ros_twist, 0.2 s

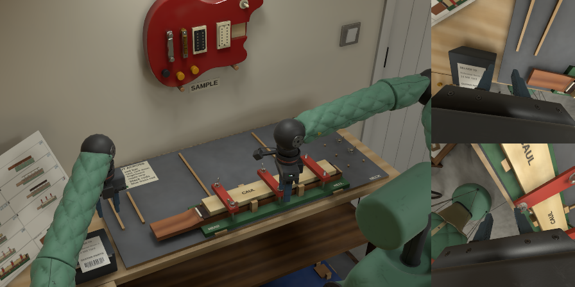R 533 11 120, 0 0 -100, 94 -33 0, 46. L 677 508 134, 0 0 -100, -1 -100 0, 38. Base. Camera -478 721 1150, 74 -35 -57, -44 -90 -1

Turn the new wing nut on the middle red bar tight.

right_twist: {linear: {x: 0.071, y: 0.045, z: -0.001}, angular: {x: -0.02, y: 0.00, z: 0.50}}
right_gripper: {position: 0.046}
left_twist: {linear: {x: 0.002, y: 0.001, z: -0.001}, angular: {x: 0.00, y: 0.00, z: 0.00}}
left_gripper: {position: 0.038}
cmd_vel: {linear: {x: 0.000, y: 0.000}, angular: {z: 0.00}}
